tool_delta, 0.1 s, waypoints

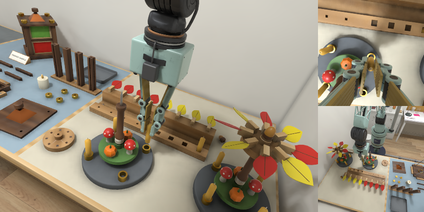R 32 383 441, 0 100 0, 91 0 -42, 15. Camera 512, 9 58 81, 99 -15 0

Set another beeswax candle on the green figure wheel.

R500500530499501500494
